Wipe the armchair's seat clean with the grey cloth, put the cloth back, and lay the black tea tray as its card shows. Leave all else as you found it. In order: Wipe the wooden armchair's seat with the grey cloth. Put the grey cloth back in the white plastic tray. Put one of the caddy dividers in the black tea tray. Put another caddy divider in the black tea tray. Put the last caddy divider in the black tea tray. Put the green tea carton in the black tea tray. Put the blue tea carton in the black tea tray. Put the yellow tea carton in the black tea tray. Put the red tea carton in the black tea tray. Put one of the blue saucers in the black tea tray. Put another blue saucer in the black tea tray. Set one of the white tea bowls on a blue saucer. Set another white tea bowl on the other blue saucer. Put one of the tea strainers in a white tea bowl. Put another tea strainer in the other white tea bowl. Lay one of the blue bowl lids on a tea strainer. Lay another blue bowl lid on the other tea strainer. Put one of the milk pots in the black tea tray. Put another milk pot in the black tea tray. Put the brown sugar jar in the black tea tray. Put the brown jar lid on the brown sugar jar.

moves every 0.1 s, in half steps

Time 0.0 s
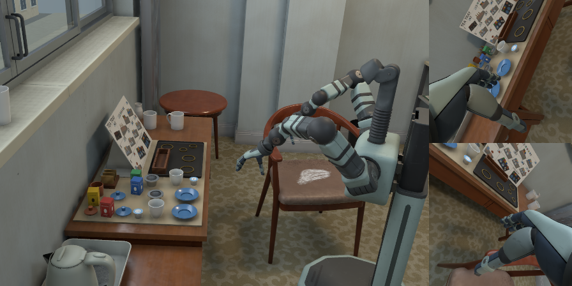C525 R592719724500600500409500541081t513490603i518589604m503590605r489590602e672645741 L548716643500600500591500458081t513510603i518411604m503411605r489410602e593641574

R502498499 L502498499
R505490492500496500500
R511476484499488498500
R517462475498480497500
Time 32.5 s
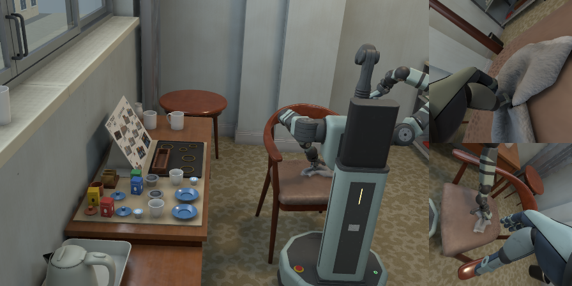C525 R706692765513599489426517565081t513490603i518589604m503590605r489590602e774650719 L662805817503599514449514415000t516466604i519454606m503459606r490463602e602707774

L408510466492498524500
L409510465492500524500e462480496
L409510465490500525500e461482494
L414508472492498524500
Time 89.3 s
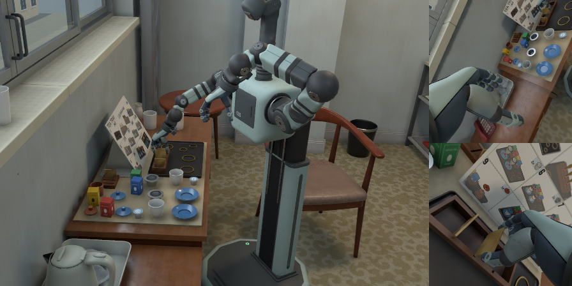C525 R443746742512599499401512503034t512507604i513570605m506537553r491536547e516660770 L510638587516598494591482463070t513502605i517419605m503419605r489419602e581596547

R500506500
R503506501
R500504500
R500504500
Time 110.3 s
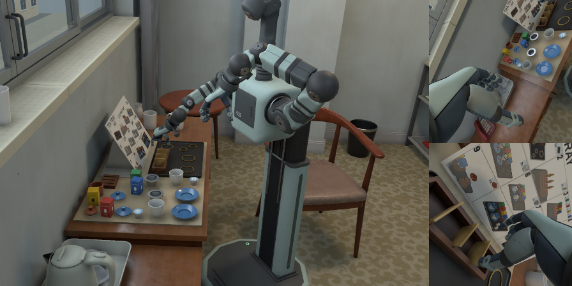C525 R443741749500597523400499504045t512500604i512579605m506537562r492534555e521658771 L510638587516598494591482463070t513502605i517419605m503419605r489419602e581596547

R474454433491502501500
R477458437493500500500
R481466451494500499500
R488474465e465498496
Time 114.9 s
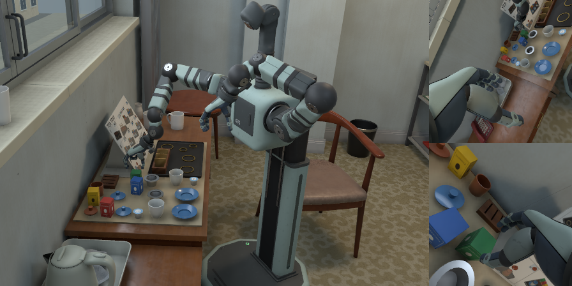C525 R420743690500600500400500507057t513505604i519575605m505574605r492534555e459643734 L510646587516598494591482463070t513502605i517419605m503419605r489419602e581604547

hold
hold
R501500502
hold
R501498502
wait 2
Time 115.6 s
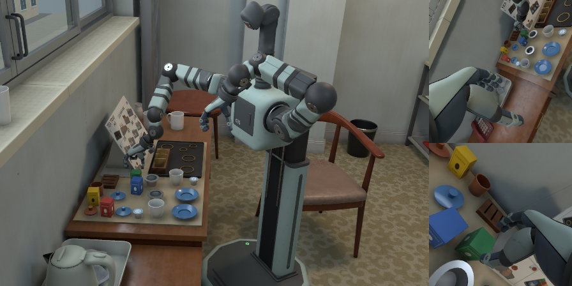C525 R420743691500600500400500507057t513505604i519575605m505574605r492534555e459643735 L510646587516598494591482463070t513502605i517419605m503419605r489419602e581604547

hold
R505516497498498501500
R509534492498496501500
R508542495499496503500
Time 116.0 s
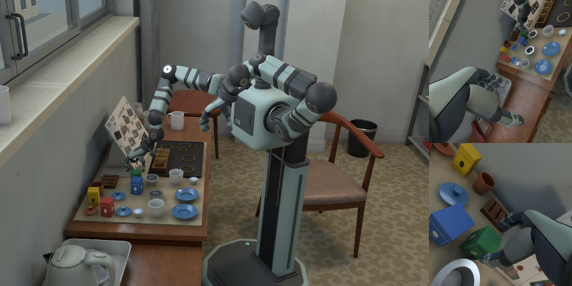C525 R421747690500600500400500505057t513505604i519575605m505574605r492534555e458645733 L510646587516598494591482463070t513502605i517419605m503419605r489419602e581604547

R502538496
R503524501
hold
hold
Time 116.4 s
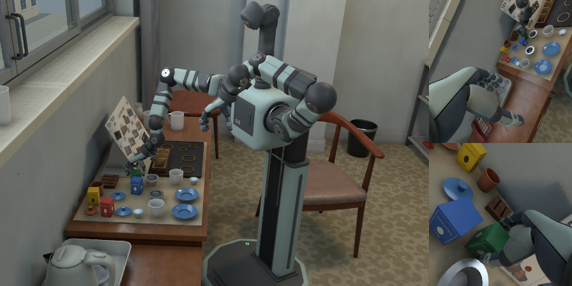C525 R421752689499600500400499504057t513505604i519575605m505574605r492534555e457648731 L510646587516598494591482463070t513502605i517419605m503419605r489419602e581604547

hold
Rt500502500i500499500m500498500
Rt500506500i500495500m500495500
Rt500509500i500492500m500492500
Rt500511500i500490500m501489500
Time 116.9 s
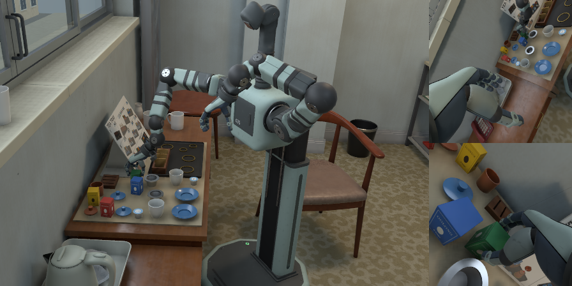C525 R421752689499600500400499504046t513511604i519569605m505568605r492534555e457648731 L510646587516598494591482463070t513502605i517419605m503419605r489419602e581604547

Rt499505500i500490500m501495500
Rt499499500i500495500m500495500
Rt500502500i500500499m500499500
Rt501508499i500500499m500498499r500500499
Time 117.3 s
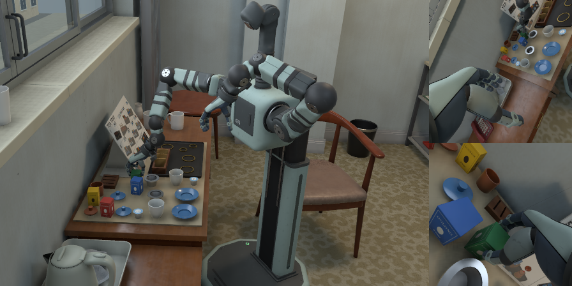C525 R421752689499600500400499504041t512511605i520564605m505564605r492534555e457648731 L510646587516598494591482463070t513502605i517419605m503419605r489419602e581604547

R500496500t501511499i500499500r500500497
R502480499m500497499
R503458501i500495500m500495499
R510436512m499494499r500500498
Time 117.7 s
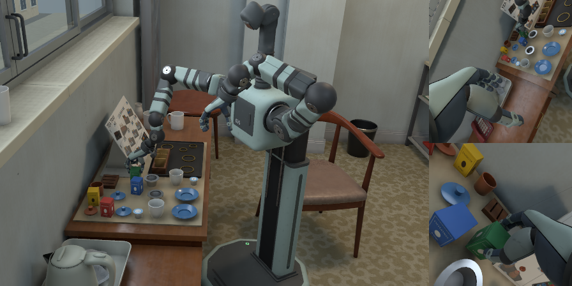C525 R421748689499600500400499504039t513514604i520566606m506566605r492534553e458646733 L510646587516598494591482463070t513502605i517419605m503419605r489419602e581604547

R518426529r500500498e542474563
R533436552501498497500t501508499r500500498e568494592
R548456569
R556476574m500495499r500500498
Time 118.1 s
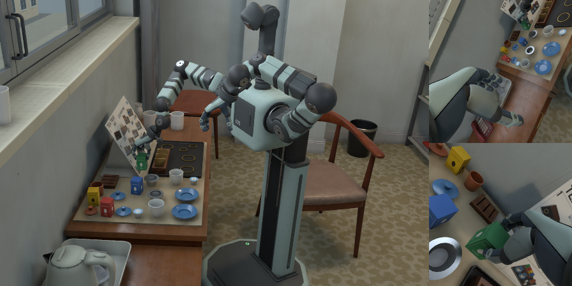C525 R428734701500600500400500504039t513514604i520565605m505565605r492534550e471645751 L510646587516598494591482463070t513502605i517419605m503419605r489419602e581604547

R559488567500498500500e637598598
R560494566e652610577
R562494572502498499500r500501498
R557496564
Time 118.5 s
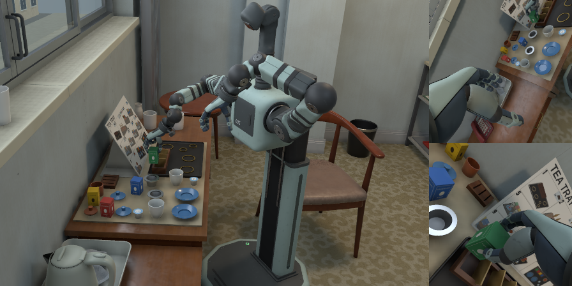C525 R440733716500600500400500502039t514514604i520565605m505565605r492535548e502665768 L510646587516598494591482463070t513502605i517419605m503419605r489419602e581605547

R544496548
R527498528
R512498511r500501499
hold
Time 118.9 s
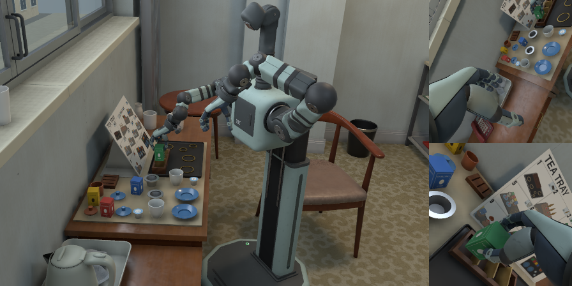C525 R445732721500600501400500502039t514514604i520565605m505565605r492536547e516670770 L510646587516598494591482463070t513502605i517419605m503419605r489419602e581604547

hold
hold
hold
R499504506496498500500
R498510511494496502500
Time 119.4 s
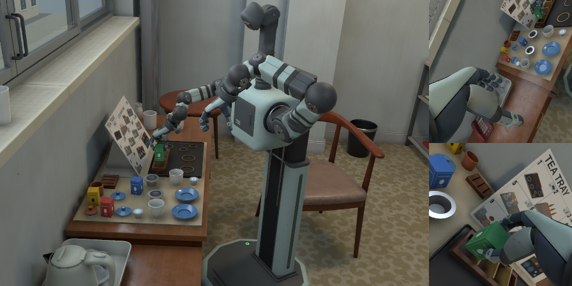C525 R444733722500600500400500501039t514514604i520565605m505565605r492536547e517671770 L510646587516598494591482463070t513502605i517419605m503419605r489419602e581604547

R499512510494496502500
R502514503
R500516500
R502516499
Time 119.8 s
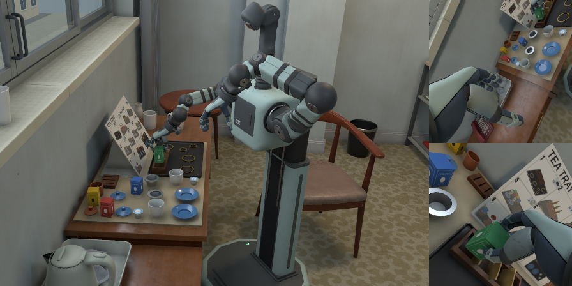C525 R444736723500600497400500500039t514514604i520565605m505565605r492536547e521673769 L510646587516598494591482463070t513502605i517419605m503419605r489419602e581604547

R502510499
hold
hold
hold
R503504501501500502500
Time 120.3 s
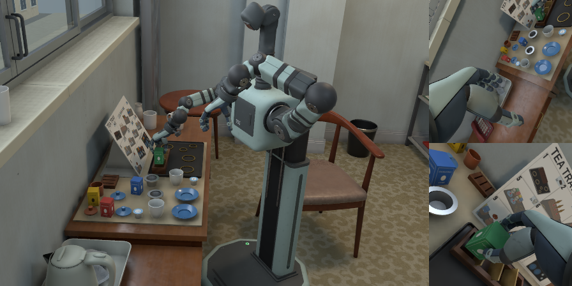C525 R444738723499600497400499500039t514514604i520565605m505565605r492536547e521674769 L510646587516598494591482463070t513502605i517419605m503419605r489419602e581604547

R503512501502500503500
R503522501e516522492
R503526501499500503500e515522490
R502530499e510516494
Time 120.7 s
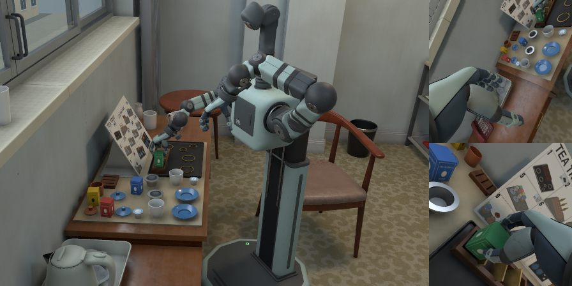C525 R444742723498600498400498500039t514514604i520565605m505565605r492536547e524677768 L510646587516598494591482463070t513502605i517419605m503419605r489419602e581604547

R502530499e506516494
R502528499e505516492
R503526501e503514493
R502514499e502508496
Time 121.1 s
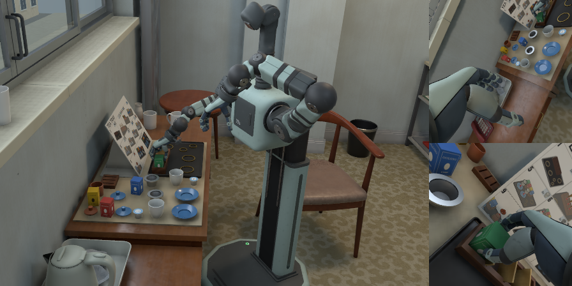C525 R444748723498600498400498500039t514514604i520565605m505565605r492536547e524680767 L510646587516598494591482463070t513502605i517419605m503419605r489419602e581604547

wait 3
Rt500504500i499498500m500498500
Rt500501500i500499500m500499500
Rt500499500i500501500m500501500
R503500501
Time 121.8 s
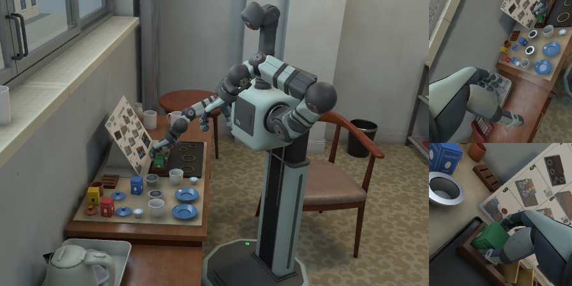C525 R444749723497600498400497500041t513512605i520565606m505565605r492536547e525680767 L510646587516598494591482463070t513502605i517419605m503419605r489419602e581604547

Rt500499500i500502500m500501500
Rt500499500m500502500
Rt500495500i500505500m500505500
Rt500493500i500507500m500507500r500499504
Rr500498505
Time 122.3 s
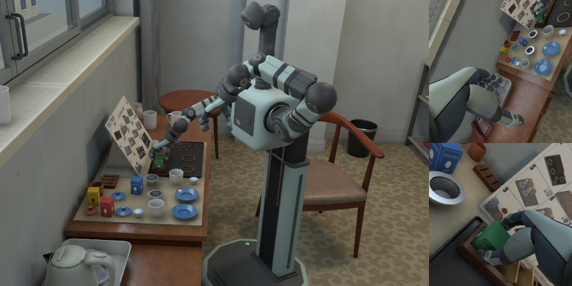C525 R444749723498600498400497500047t513510605i520569606m505569605r492536547e525680767 L510646587516598494591482463070t513502605i517419605m503419605r489419602e581604547

Rt499497500r500498506
Rr500499505
Rr500500504
R502488499
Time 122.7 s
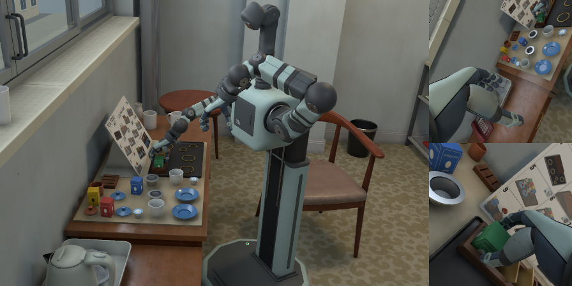C525 R444749723498600498400498500056t513505605i520574606m505573605r492534554e525680767 L510646587516598494591482463070t513502605i517419605m503419605r489419602e581604547

R502470499
R501458502
R501456502
R503468501e495488503
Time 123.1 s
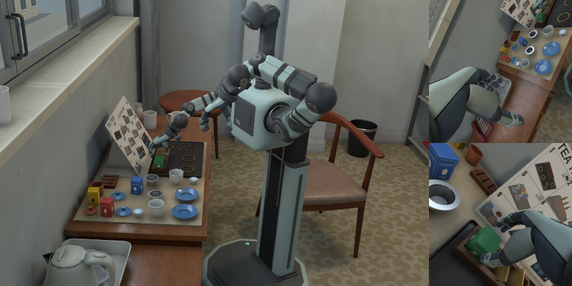C525 R444742723497600498400497500056t513505605i520574606m505573605r492534555e524676768 L510646587516598494591482463070t513502605i517419605m503419605r489419602e581604547

R502484499e498498501
hold
hold
hold
Re495490503
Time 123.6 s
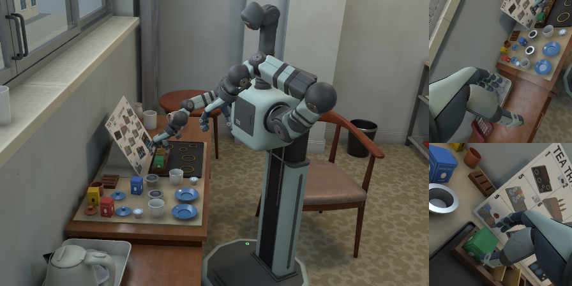C525 R444740723498600498400498500056t513505605i520574606m505573605r492534555e523676768 L510646587516598494591482463070t513502605i517419605m503419605r489419602e581604547

R503498501e486472509
Re477458512
Re472452513
Re473456510
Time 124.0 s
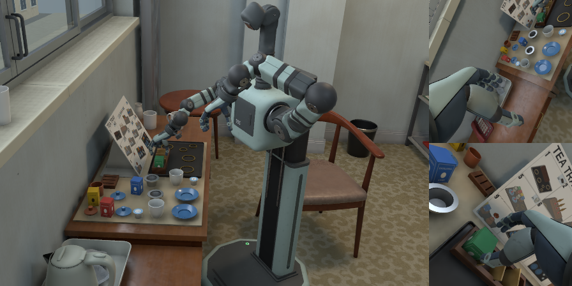C525 R444740723498600498400498500056t513505605i520574606m505573605r492534555e519669771 L510647587516598494591482463070t513502605i517419605m503419605r489419602e581604547

R497498492t500499500m500501500e467466504
R490500473
R481500451502504499500
R473502434502508499500
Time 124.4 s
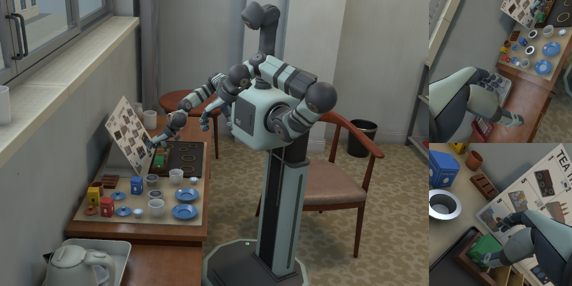C525 R443740719498600498400498500057t512505605i520574606m505574605r492534555e508663770 L510646587516598493591482463070t513502605i517419605m503419605r489419602e581604547

R469500428502512499500
R469500432502514499500
R470498438503516501500e335422396
R472500437503516501500e361446377
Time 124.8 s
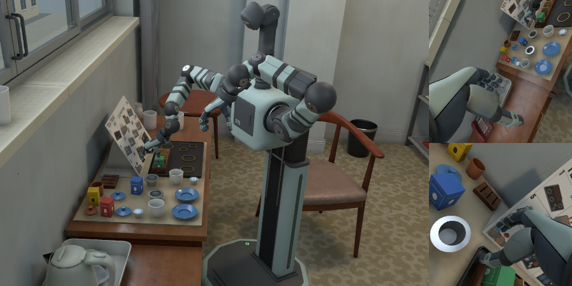C525 R435741703498600499400498510057t512504605i520574606m505574605r492534555e476650756 L509647587517598493591482463070t513502605i517419605m503419605r489419602e581604547

R469502420502518499500e376470351
R461502409501520497500
R460502402500518500500
R464502409500514500500
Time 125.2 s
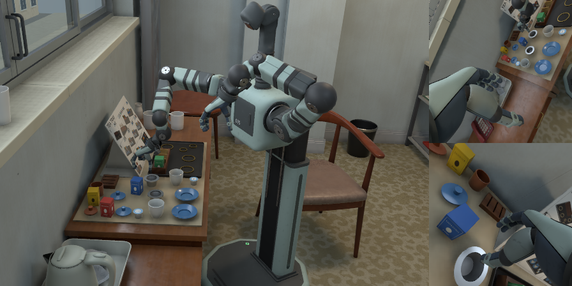C525 R428742685500600500402500522057t512504605i520574606m505574605r492534555e454646725 L509647587516598494591482463070t513502605i517419605m503419605r489419602e581604547

R471500428
R481498451
R490498476
hold
